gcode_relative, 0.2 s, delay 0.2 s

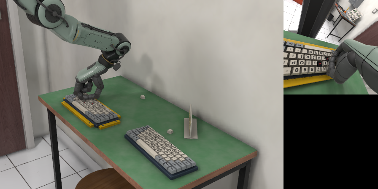R 386 325 21, -3 0 -100, -100 -1 3, 0, tips 22 48 125, 26 63 127, 8 52 77, -13 50 70. Base. Camera 506 -1043 650, 6 91 -41, 100 -7 1

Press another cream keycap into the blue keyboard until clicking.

G91 G1 X-0.1 Y0.0 Z17.7 A0.0 B0.0 C0.0 S7.5
M100 (thumb) 0.0 -13.1 2.7
M100 (index) -2.0 15.7 0.6
M100 (middle) 0.0 0.3 5.5
M100 (ring) 0.0 -2.6 6.5
